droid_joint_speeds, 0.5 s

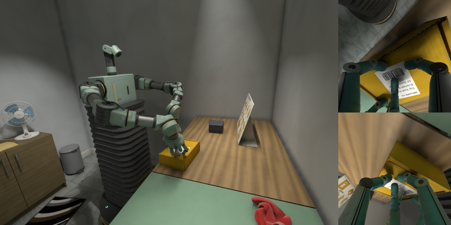R joints 79 28 -99 68 128 -66 -130, 593 -93 93, 1 47 -88, -100 1 -1, 14, tips 0 -15 146, 14 7 147, -13 8 147. L joints 83 9 -106 81 110 -81 1, 505 -12 73, -1 -6 -100, 10 99 -6, 41, tips 0 31 134, 23 -14 132, -24 -14 133. Torso joints 409. Base. Camera 965 -792 561, -50 82 -28, 86 50 -7

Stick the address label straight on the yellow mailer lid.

[-0.01, -0.01, 0.00, -0.02, 0.00, 0.00, -0.01, 0.80, 0.000, 0.000, 0.000, -0.008, 0.003, 0.001, 0.000, 0.000, 0.000, 0.00, -0.01, 0.00, -0.01, 0.00, 0.00, 0.00, 0.83, 0.000, -0.011, -0.002, 0.000, 0.000, 0.000, 0.000, 0.000, 0.000, 0.000, 0.000, 0.000, 0.000]
